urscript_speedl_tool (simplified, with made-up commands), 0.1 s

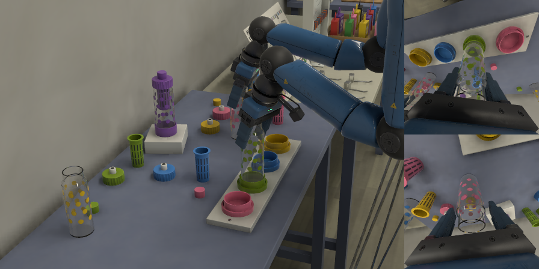R 78 666 1595, -31 94 13, -38 0 -92, 77. L 93 641 1281, -24 94 25, -72 0 -69, 57. Base. Camera 793, -2 44 90, 100 4 0

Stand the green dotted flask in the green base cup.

right: speedl(in_tool([0.009, -0.002, 0.011, 0.00, 0.00, 0.00]), a=5)
right: rq_move(47)
left: speedl(in_tool([0.000, 0.000, 0.000, 0.00, 0.00, 0.00]), a=5)
left: rq_move(127)
set_base([0.000, 0.000, 0.00])
